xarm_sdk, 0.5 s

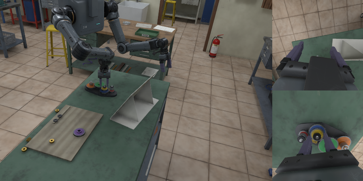R 281 -65 92, 0 1 -100, -71 -71 -1, 41. L 608 311 226, 34 0 -94, 0 -100 0, 94. Base. Camera 1355 -1163 1031, -48 69 -54, 79 61 8
right.set_servo_cartesian([281.3, -65.4, 91.8, -179.7, 0.1, -45.0])
right.set_gripper_position(369)
left.set_servo_cartesian([608.4, 310.6, 226.2, -179.9, -19.9, 0.1])
left.set_gripper_position(850)
base.move(0.0, 0.0, 0.0)

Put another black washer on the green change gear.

right.set_servo_cartesian([281.2, -177.2, 116.8, -179.7, 0.1, -45.1])
left.set_servo_cartesian([608.7, 310.5, 226.3, -179.9, -19.9, 0.1])
